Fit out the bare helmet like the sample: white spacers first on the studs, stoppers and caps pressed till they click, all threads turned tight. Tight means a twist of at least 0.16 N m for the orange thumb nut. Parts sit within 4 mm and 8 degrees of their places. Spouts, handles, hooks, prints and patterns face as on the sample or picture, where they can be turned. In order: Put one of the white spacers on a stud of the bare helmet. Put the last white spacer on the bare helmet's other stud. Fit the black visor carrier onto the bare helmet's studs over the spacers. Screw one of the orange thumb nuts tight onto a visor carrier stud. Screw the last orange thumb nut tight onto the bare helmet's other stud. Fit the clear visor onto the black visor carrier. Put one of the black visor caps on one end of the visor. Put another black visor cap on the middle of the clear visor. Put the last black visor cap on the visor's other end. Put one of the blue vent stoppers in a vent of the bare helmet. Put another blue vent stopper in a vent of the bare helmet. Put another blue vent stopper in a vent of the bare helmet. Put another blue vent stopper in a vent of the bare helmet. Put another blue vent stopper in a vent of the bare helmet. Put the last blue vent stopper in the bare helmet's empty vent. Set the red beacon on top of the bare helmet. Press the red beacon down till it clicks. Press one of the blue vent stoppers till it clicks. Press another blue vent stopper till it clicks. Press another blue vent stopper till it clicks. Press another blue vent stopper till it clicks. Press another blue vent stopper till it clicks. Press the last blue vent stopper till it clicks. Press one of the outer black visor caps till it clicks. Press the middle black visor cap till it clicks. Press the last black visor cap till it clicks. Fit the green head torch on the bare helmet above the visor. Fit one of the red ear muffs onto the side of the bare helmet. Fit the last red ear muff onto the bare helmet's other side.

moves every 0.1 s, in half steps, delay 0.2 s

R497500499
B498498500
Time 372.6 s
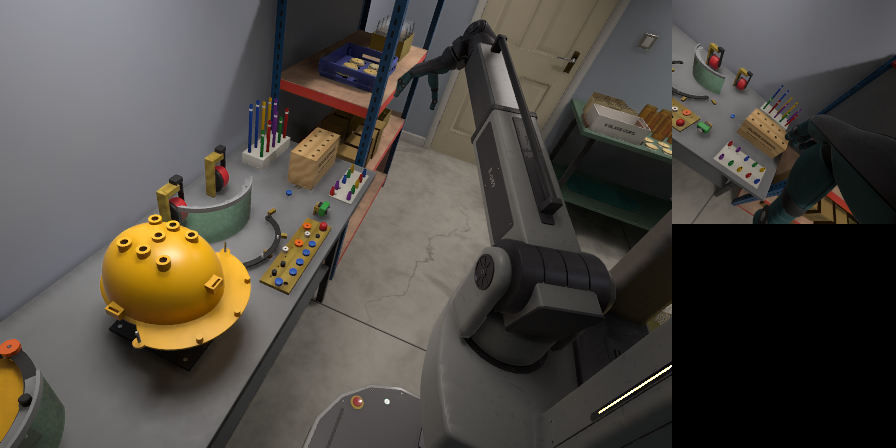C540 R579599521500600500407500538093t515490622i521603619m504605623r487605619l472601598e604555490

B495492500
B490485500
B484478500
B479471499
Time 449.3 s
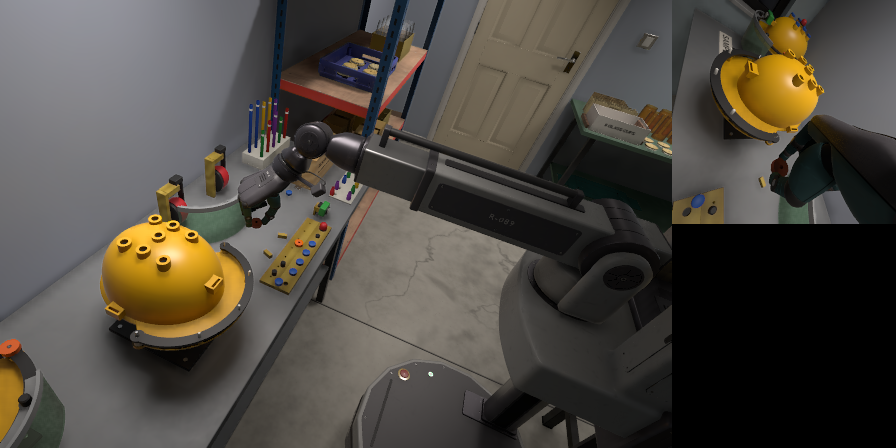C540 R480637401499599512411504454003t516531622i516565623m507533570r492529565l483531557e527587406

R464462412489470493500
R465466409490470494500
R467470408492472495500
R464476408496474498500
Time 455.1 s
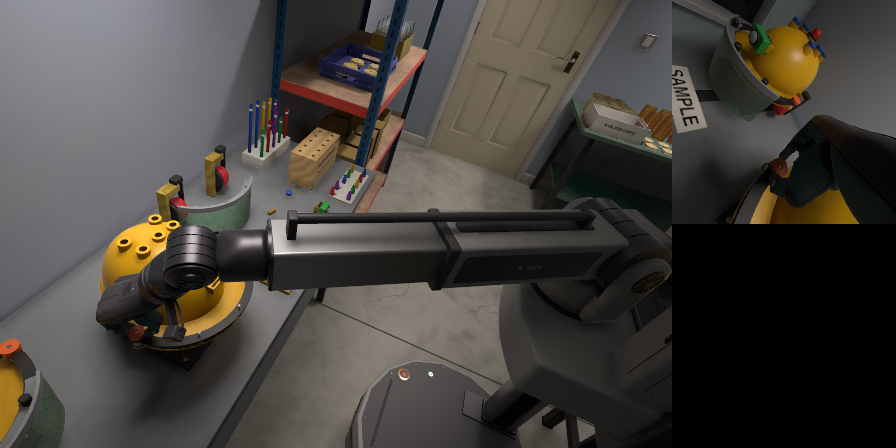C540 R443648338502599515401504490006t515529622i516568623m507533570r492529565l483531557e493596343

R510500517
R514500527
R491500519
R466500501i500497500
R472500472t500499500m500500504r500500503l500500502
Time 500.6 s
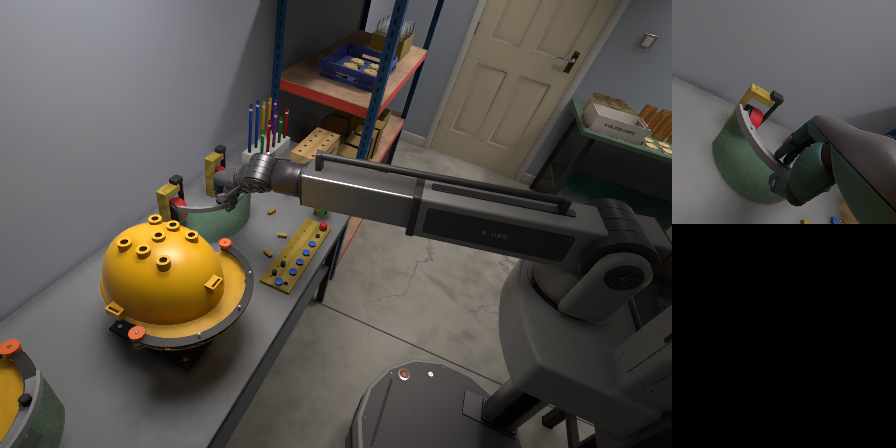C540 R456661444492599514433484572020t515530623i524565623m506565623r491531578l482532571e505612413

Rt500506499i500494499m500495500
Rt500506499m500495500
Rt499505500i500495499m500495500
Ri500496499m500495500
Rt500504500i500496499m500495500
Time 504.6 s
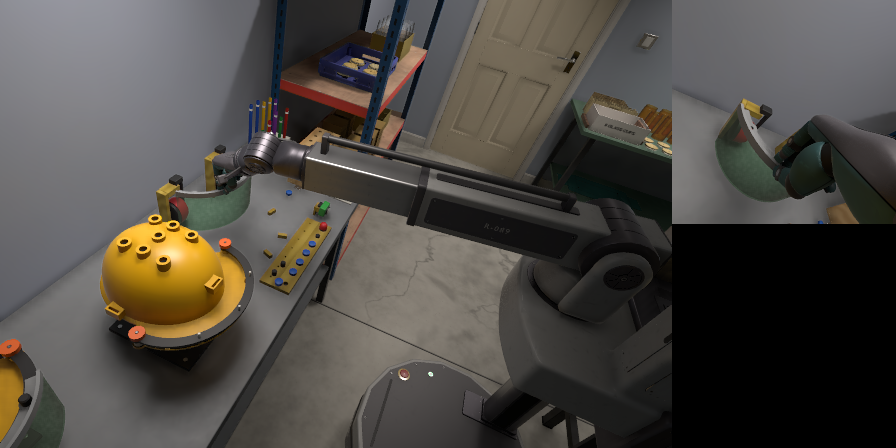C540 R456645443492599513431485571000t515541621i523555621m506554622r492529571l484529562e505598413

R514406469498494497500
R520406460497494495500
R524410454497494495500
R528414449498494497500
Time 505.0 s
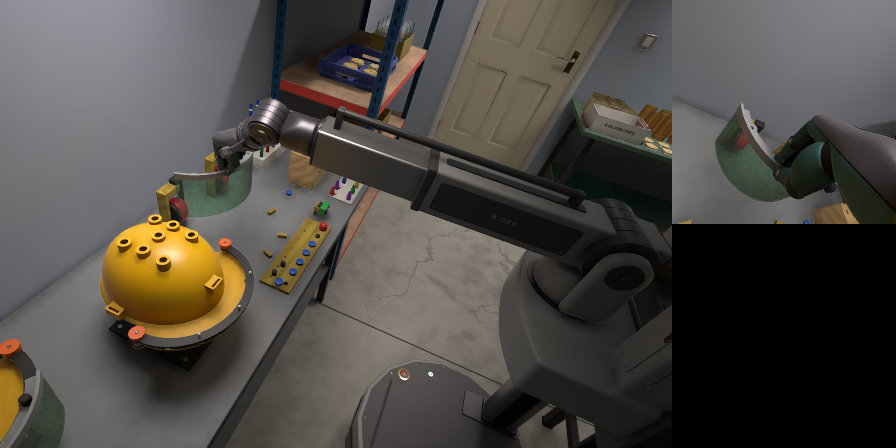C540 R459625436495599511428489568000t515541621i523555621m506554622r492529571l484529562e509580409

R535418445498494497500
R539422440495494496500
R542428438497494495500
R547436435497492495500
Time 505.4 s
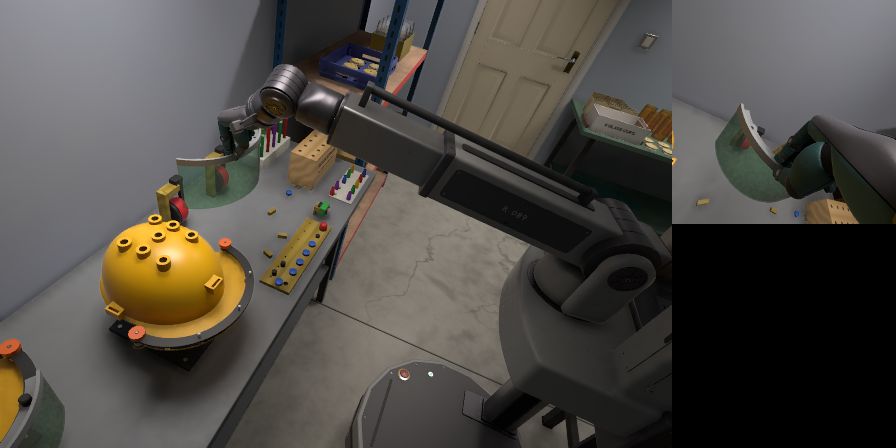C540 R467606423497600509425492565000t515541621i523555621m506554622r492529571l484529562e516564399

R552444430497494495500
R554450426497494495500
R557460424497494495500
R561470422495494496500
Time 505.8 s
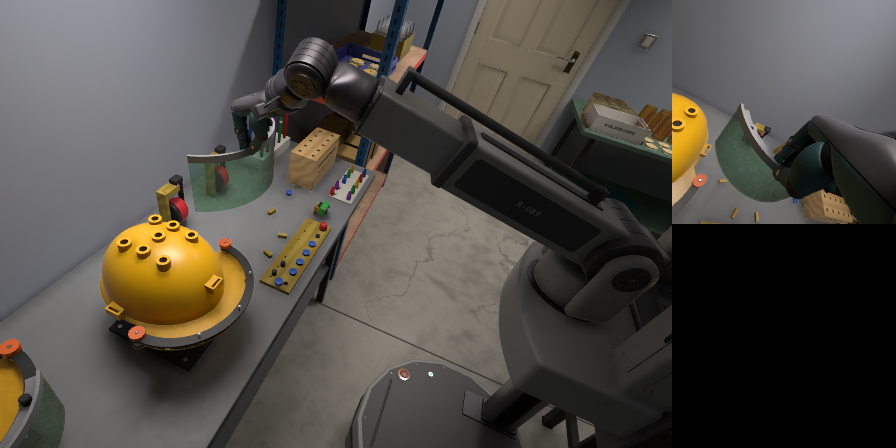C540 R478593408499600507421495561000t515541621i523555621m506554622r492529571l484529562e526552388

R562484419495494496500
R561496418497494495500
R558510417497494495500
R552522418497494495500
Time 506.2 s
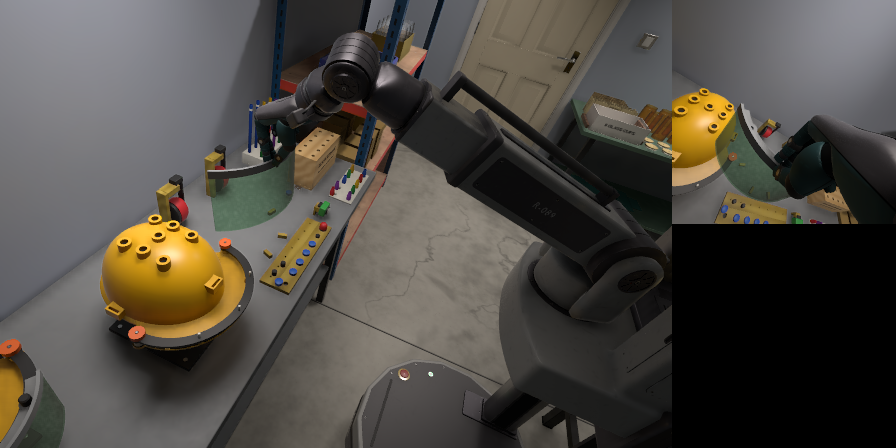C540 R492589389502600505418499558000t515541621i523555621m506554622r492529571l484529562e539549374

R543536423497494495500
R533548430495494496500
R521560437495494496500
R508570442497494495500
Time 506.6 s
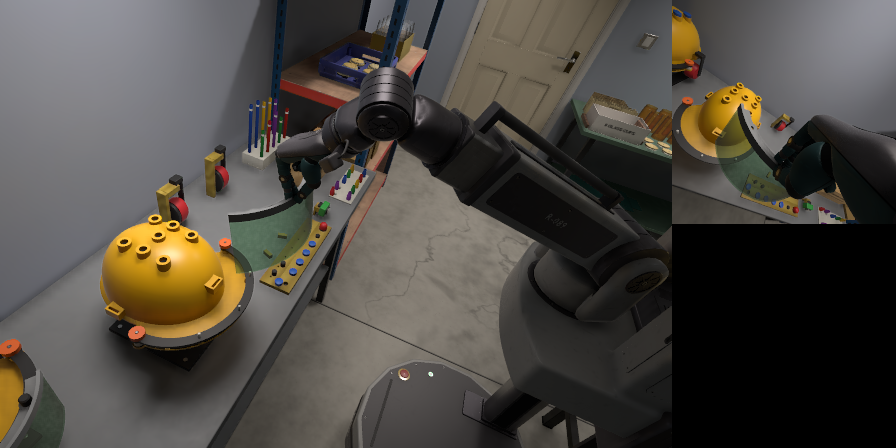C540 R502596372504600504416502554000t515541621i523555621m506554622r492529571l484529562e548555361

R493578449497494495500
R481584456495494496500
R468588461496494498500
R457588467498494497500
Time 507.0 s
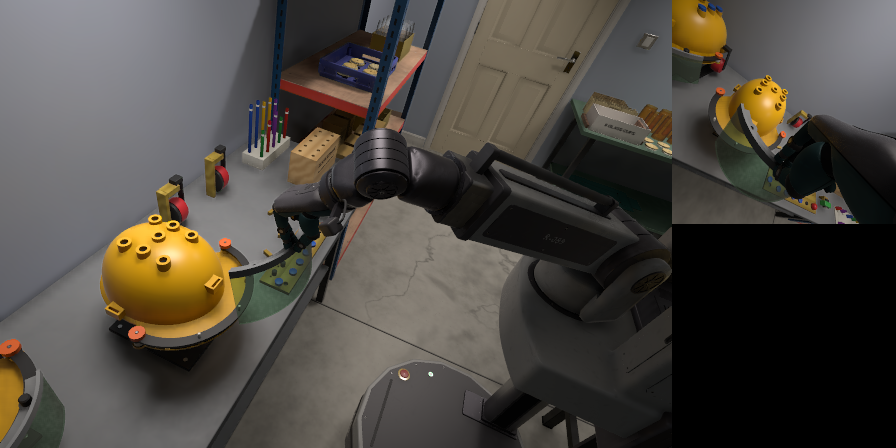C540 R502614359508600502414506550000t515541621i523555621m506554622r492529571l484529562e547568353

R448584475498494497500
R443576482497494499500
R454558490501496509500
R468540493507498519500
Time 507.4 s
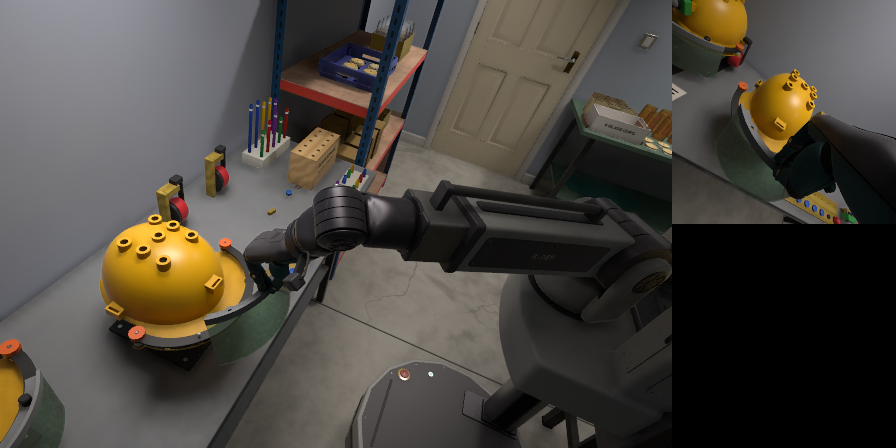C540 R491632353510599501412508546000t515541621i523555621m506554622r492529571l484529562e537582349

R478530494509500523500
R482524497507500519500
R486516499505500516500
R490510499503500510500
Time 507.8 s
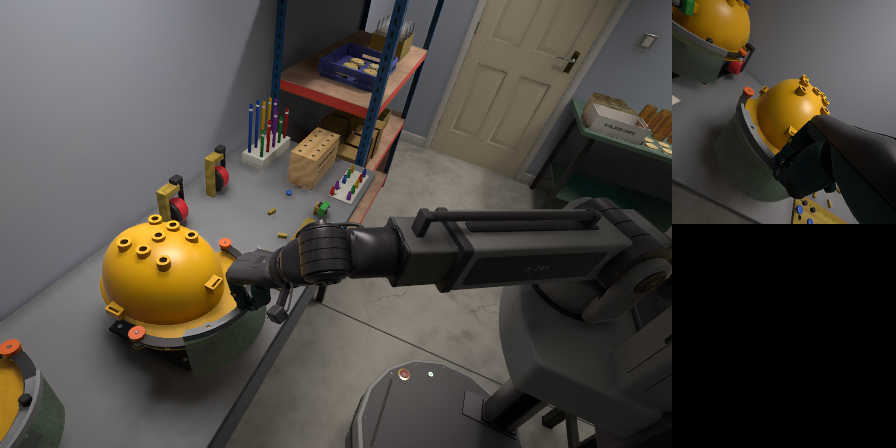C540 R485640351496600507411494545000t515541621i523555621m506554622r492529571l484529562e537592345

R496506500501500506500
hold
hold
hold
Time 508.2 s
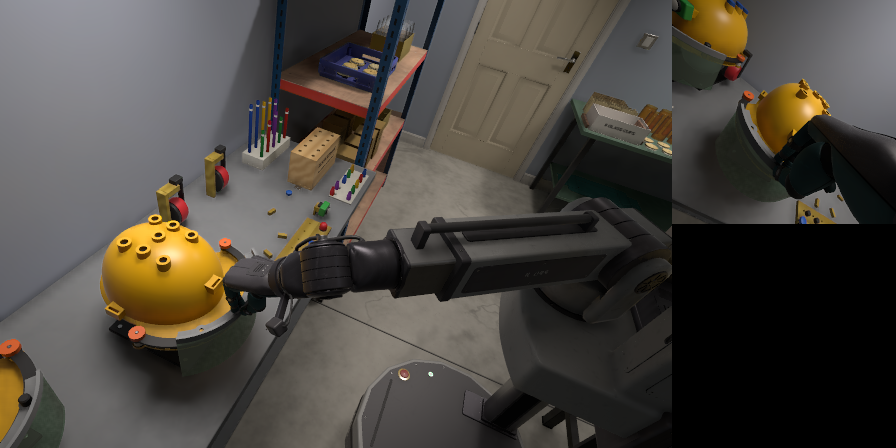C540 R484642351491599508412488545000t515541621i523555621m506554622r492529571l484529562e538595344

R498502504
R494506506499500498500
R494508506
R494510506
R496510505
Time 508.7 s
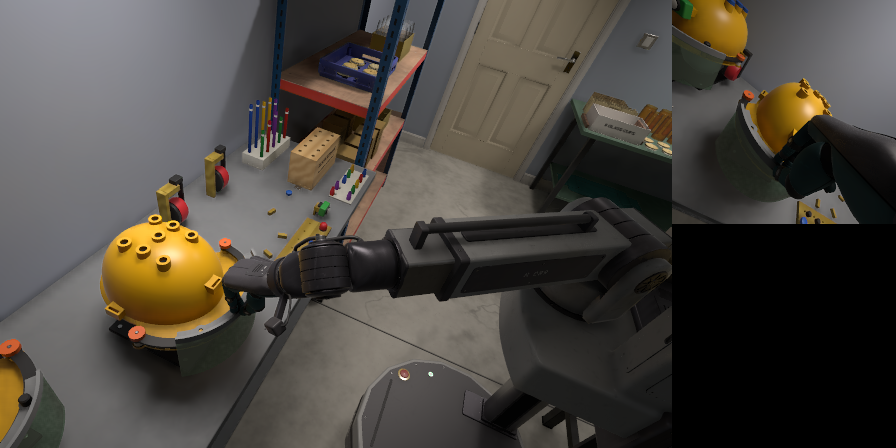C540 R483643351492599508412489545000t515541621i523555621m506554622r492529571l484529562e537595345

R498508504
R499508503
R499508503
R499506503
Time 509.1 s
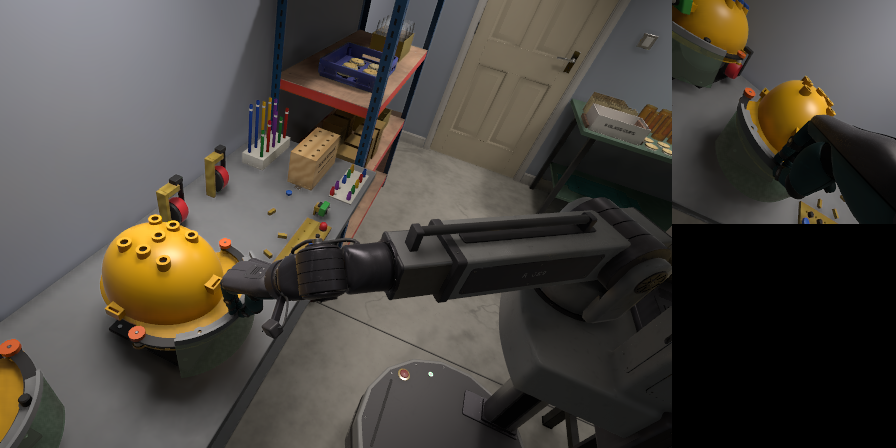C540 R483645351492599508412489545000t515541621i523555621m506554622r492529571l484529562e537597345

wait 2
R499500503
R499504503
R499510503
R499512503
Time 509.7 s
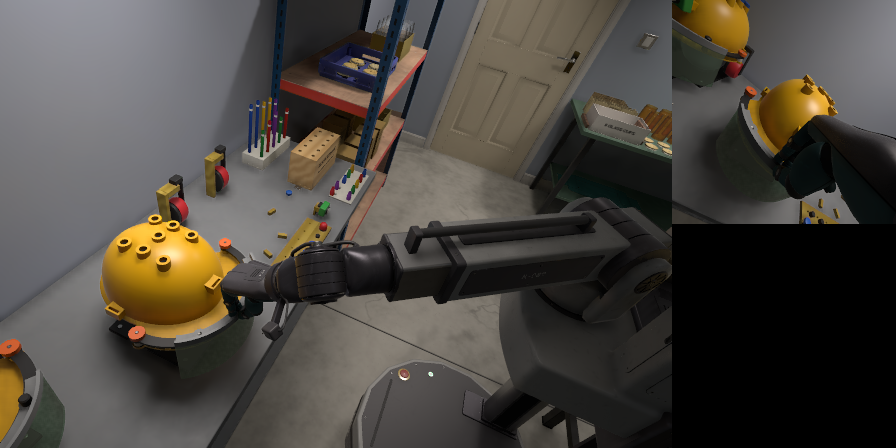C540 R483646351492599508412489545000t515541621i523555621m506554622r492529571l484529562e537598345

R499510503
hold
R499500503
hold
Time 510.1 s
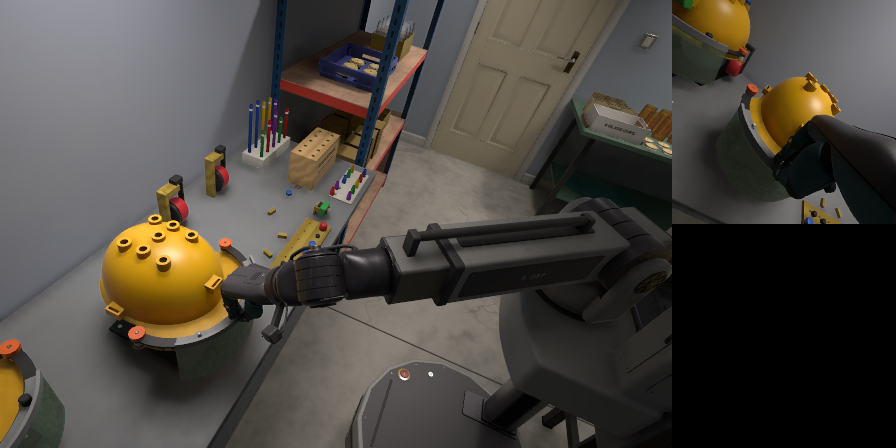C540 R483648351491599508412489545000t515541621i523555621m506554622r492529571l484529562e537599345

R499500503
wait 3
Rt506535477i497481492m498481489r500500498l500500501
Rt502516492i499492497m499492496r500500499
Rt500499500i501500500m499500500r499500500l501500500
Ri501500500m500501500r499500500l501500500
Ri500501500r500500499
Rt500501499m500501499r500500499
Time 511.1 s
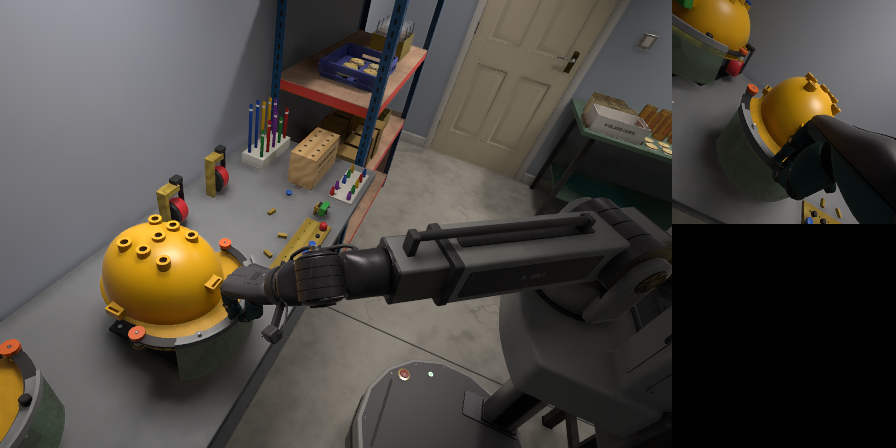C540 R483648351492599508412489545002t515538622i523556621m506555623r491529571l483529562e537599345

Rt500499499i499502500m500502499
Rt500494500i500506502m500507500r500500501l500501502
Rt500492500i500508501m500509500r500501503l500500503
Rt500494501i501505501m500510501r500502504l499502505
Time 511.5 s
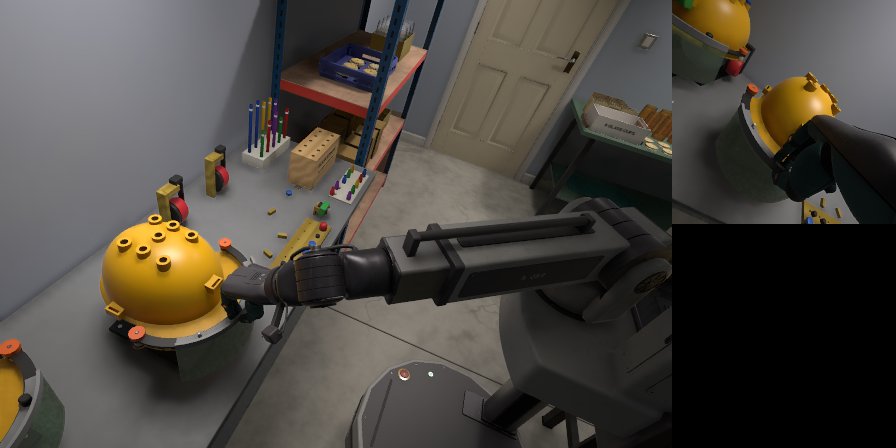C540 R483648351492599508412489545006t515537621i523559622m506557622r492529572l483529562e537599345

Rt500498500i501501500m500508501r500502504
Ri501499500m500504501l500501503
Rt500501500i500499500m500498501r500501502l500501502
Rm500496500l500502504
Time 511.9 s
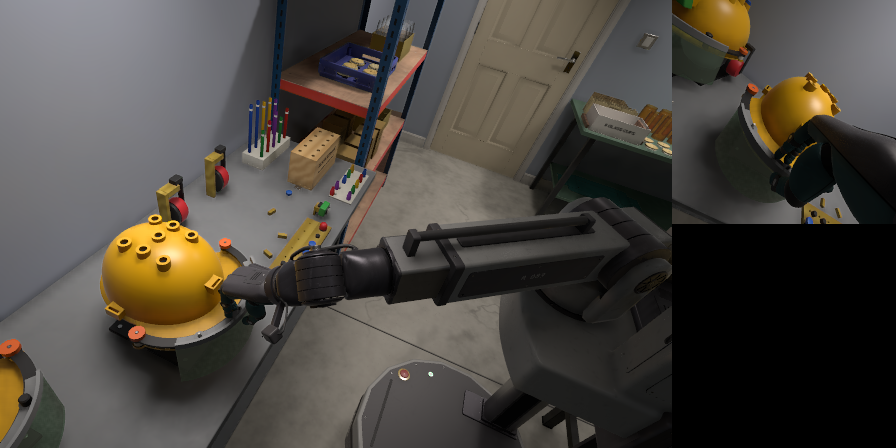C540 R483648351492599508412489545019t515532621i524564623m506567623r492531576l482531567e537599345

hold
Rt500498500i500502500m501500500l500501502
R499490503t500497500i500503500m500502500
R499478503
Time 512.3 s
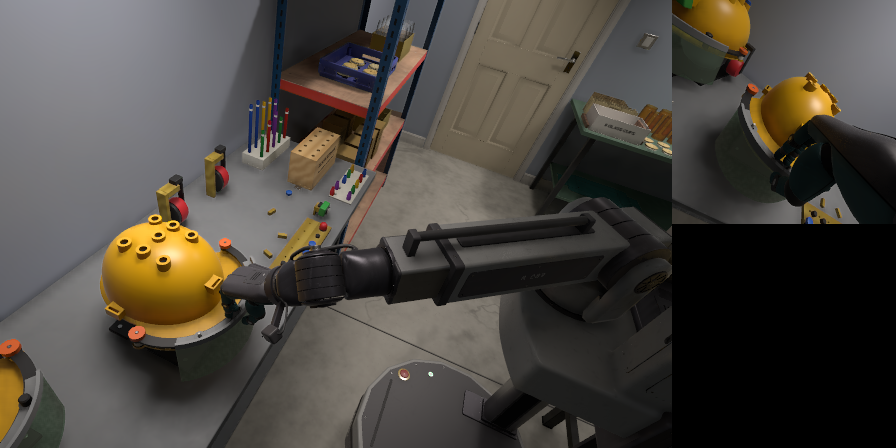C540 R483648351492599508412489545017t515532622i524564623m506564623r492532578l482532570e537599345

R501474506
R502476511497500499500
R507482528
R513486550499500498500
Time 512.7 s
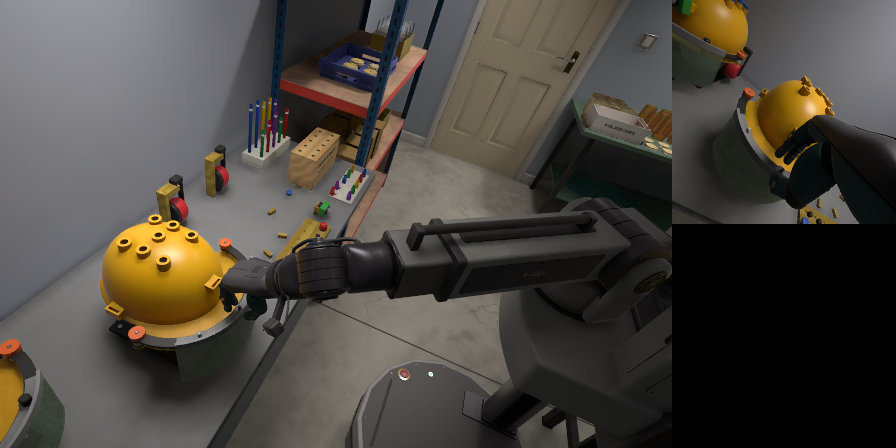C540 R483643352492599507411489545022t515529622i524566623m506566623r492532578l482532570e537595346

R519486572499498498500
R522486589496496498500
R521492599
R519498603498498497500
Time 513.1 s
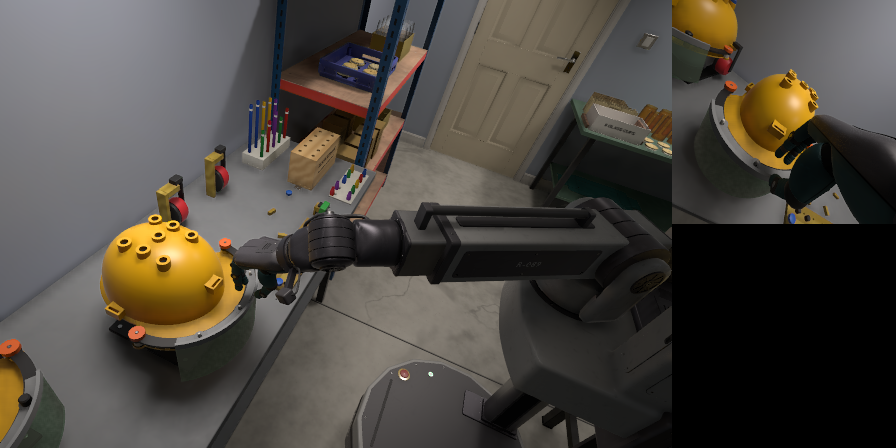C540 R487640367493600505411491544022t515529622i524566623m506566623r492532578l482532570e542592359

R517508604498496497500
R513520601498496497500
R512538595498498497500
R510554587499498498500
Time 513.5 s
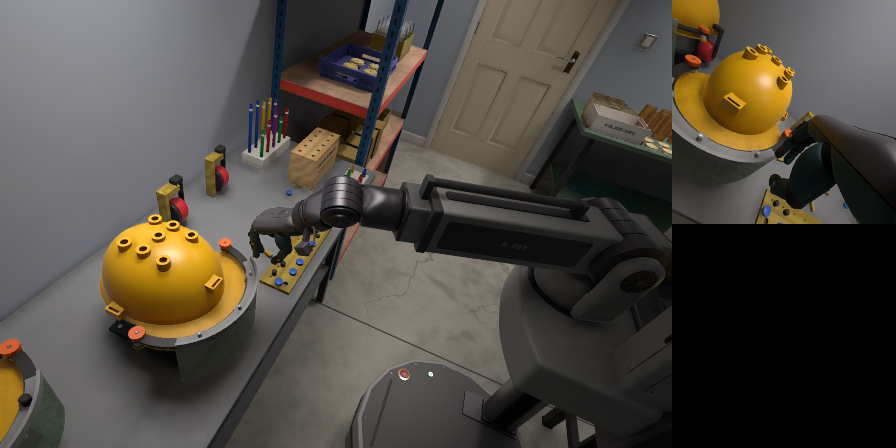C540 R491642389495600503409494542022t515529622i524566623m506566623r492532578l482532570e545593378

R510568576499498498500
R509578567498498497500
R508586556500496496500
R509590546
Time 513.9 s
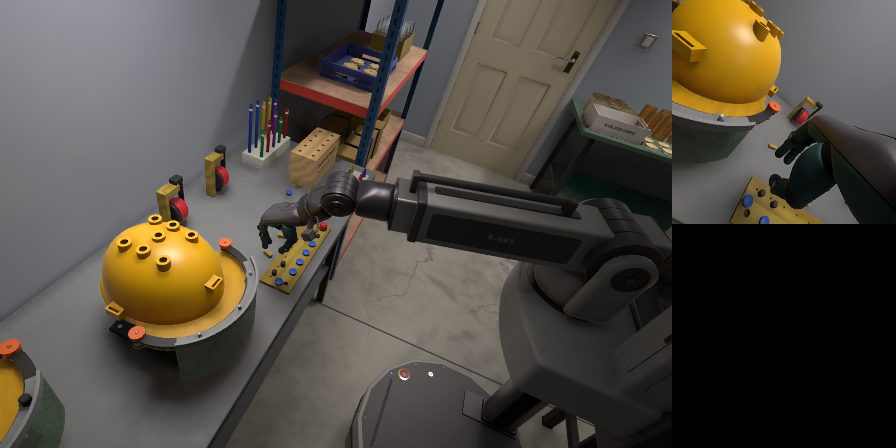C540 R493656405497600501408497540022t515529622i524566623m506566623r492532578l482532570e546604393

R509586539499498498500
R509576532498498497500
R506558522
R504540514
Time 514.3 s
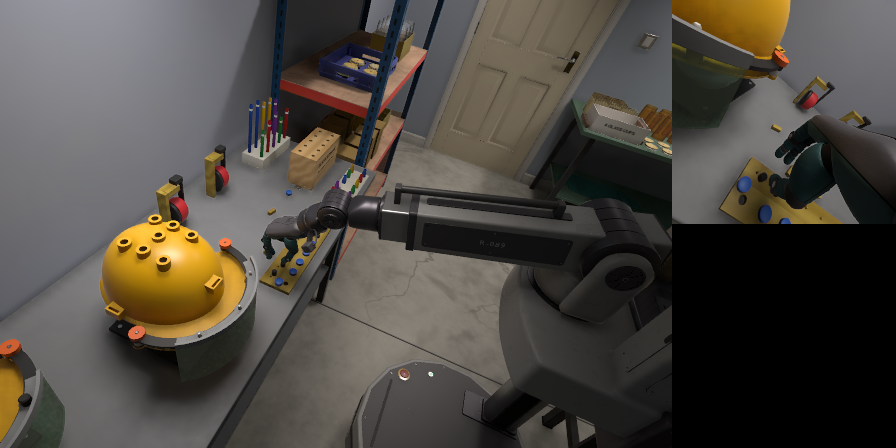C540 R496675414499600500407500538022t515529622i524566623m506566623r492532578l482532570e546619401

R502520508500498500500
hold
hold
R498500501
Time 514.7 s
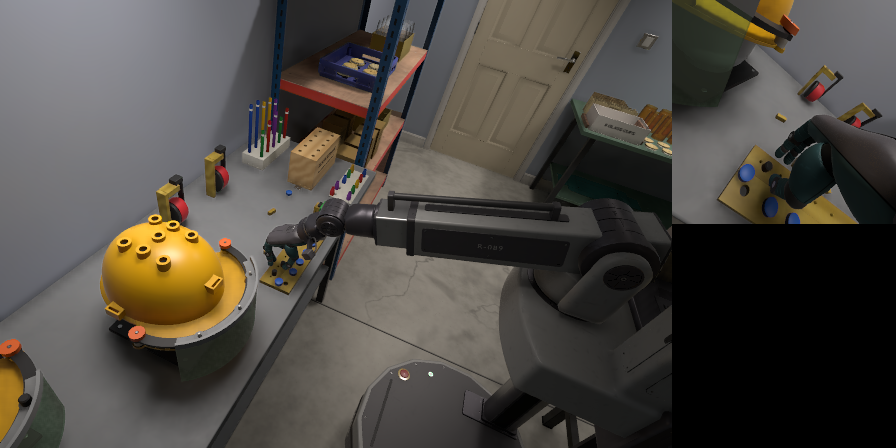C540 R496680416500600500407500537022t515529622i524566623m506566623r492532578l482532570e546623402

hold
hold
R498500501
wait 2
R495508499
R490516494
R489522497
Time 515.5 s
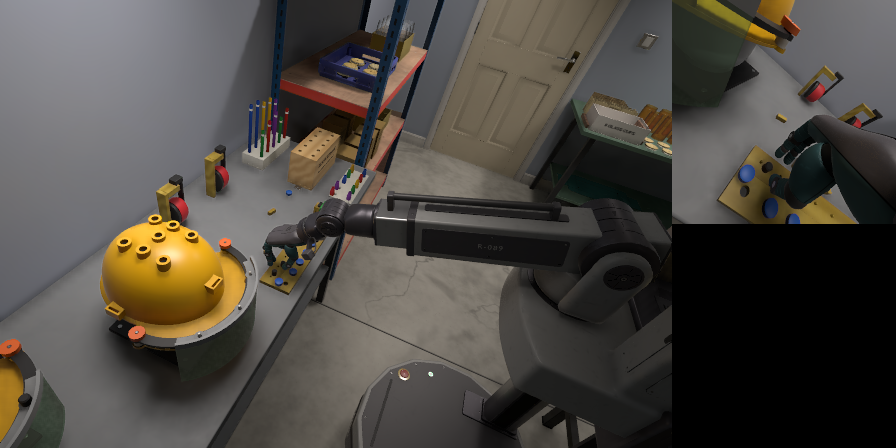C540 R496681415500600500407500537022t515529622i524566623m506566623r492532578l482532570e545624402

R493524500
R497522499
R498518501
R498510501
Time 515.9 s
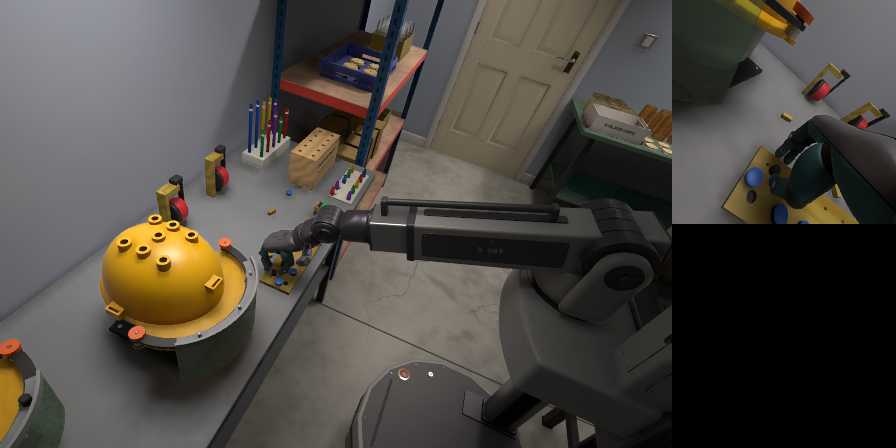C540 R494686414500600500407500537022t515529622i524566623m506566623r492532578l482532570e544628402

hold
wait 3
Rt500502500i500498500m500498500
Rt500505500i500495500m500495500
Rm500495500
